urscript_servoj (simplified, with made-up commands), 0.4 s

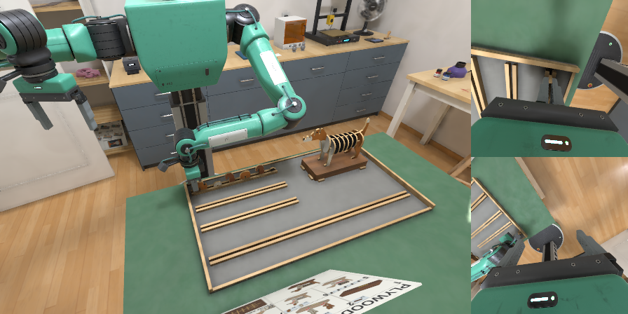R joints 99 74 -82 127 -78 102 -103, 427 -349 390, -1 0 -100, -39 -92 0, 110. L joints 57 9 -93 99 56 -88 2, 411 -77 44, 0 0 -100, -100 -1 0, 6. Torso joints 760. Base. Camera 1040 -106 687, -74 23 -64, 32 95 -3
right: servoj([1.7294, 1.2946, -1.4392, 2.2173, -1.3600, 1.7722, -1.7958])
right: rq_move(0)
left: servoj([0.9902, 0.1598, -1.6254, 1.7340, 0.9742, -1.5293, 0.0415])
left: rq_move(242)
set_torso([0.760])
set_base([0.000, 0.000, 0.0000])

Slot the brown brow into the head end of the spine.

left: servoj([1.0072, 0.1642, -1.6085, 1.7621, 0.9931, -1.5553, 0.0514])
left: rq_move(254)
set_base([0.000, 0.000, -0.0003])
